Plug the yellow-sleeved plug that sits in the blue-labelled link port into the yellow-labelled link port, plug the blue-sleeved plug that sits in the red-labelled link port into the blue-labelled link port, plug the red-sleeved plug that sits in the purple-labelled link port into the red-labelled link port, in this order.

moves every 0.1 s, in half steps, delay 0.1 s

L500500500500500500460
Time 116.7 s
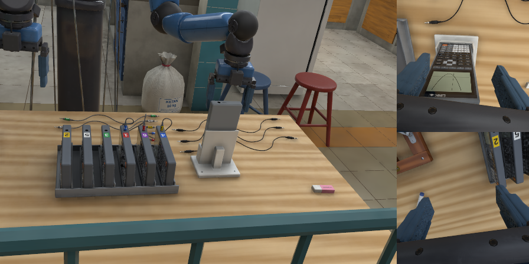C529 R411607476500600500600500510094e379573545 L535628521500600500599500510094e485588581

L492498506500510500460
L480498516500522500460
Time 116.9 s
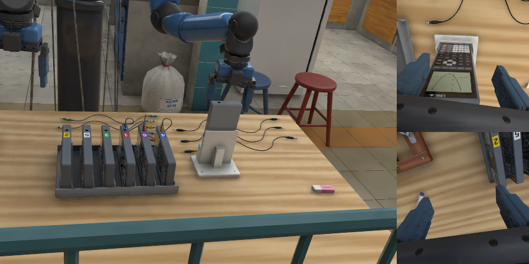C529 R411608476500600500600500510094e379573545 L535628521500600500600500509094e485588581

L461498525500530500500
L445500530500534500500
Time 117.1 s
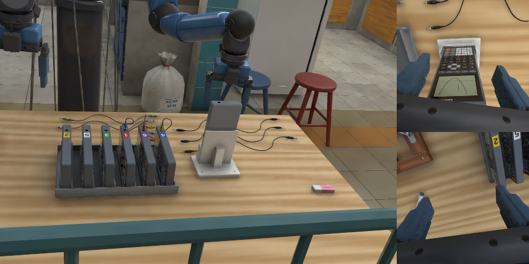C529 R411608476500600500600500510094e379573545 L532628523500600500600500499092e484589583

L433502522500534500460
R498498501 L425506508500534500464
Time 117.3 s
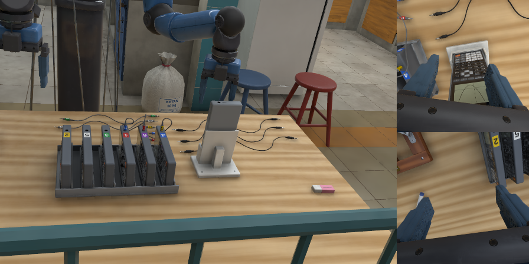C529 R411608476500600500600500510094e379573545 L525628526500600500599500486063e479591587

L423508489501534502500
L426512474501532502500
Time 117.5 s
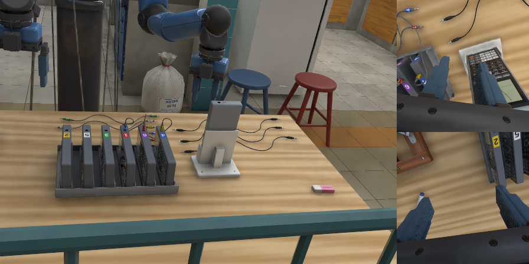C529 R411607476500600500600500510094e379573545 L516629527500600500596500473035e475592590

L432512465500534500500
L438512462500534500500
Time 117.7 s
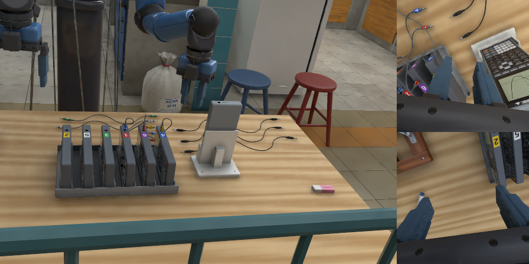C529 R411607476500600500600500510094e379573545 L508630523500600500592500461034e472593591

L444512465500532500500
L451510470498532501500
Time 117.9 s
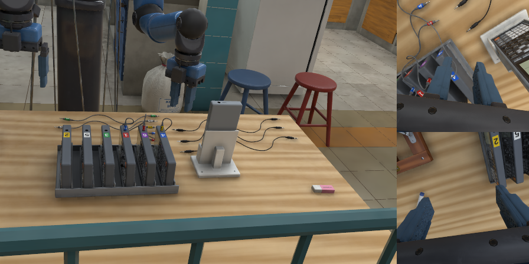C529 R411607476500600500600500510094e379573545 L502632519501600500586500449034e471593590

L460506475498534501500
L468504479500534500500
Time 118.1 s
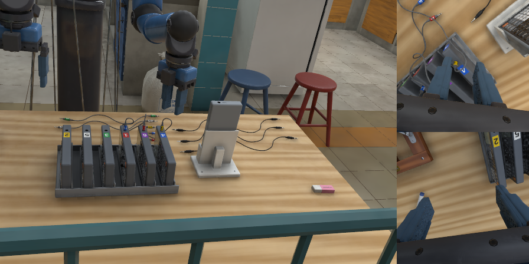C529 R411607476500600500600500510094e379573545 L497633515500600500579500439034e470593589

L475504484500524500500
L481504489
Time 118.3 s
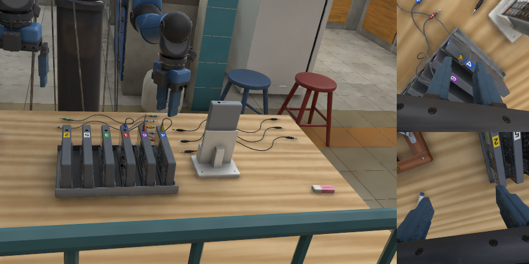C529 R411607476500600500600500510094e379573545 L493633513501600500571499429034e469592588

L489502493
hold
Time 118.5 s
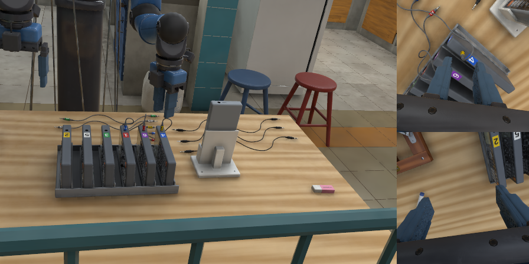C529 R411607476500600500600500510094e379573545 L492634512501600500569499428034e469592587

hold
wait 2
L500520503
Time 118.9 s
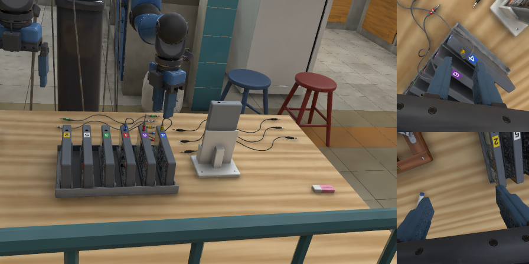C529 R411607476500600500600500510094e379573545 L491634512500600500570499428034e469592587

L500540503
L501546502500502500500
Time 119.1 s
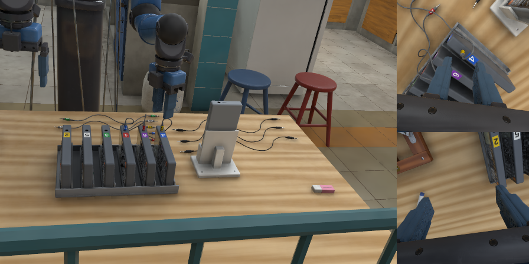C529 R411607476500600500600500510094e379573545 L491635512500600500570500428034e469592587

L500542500
L500534500
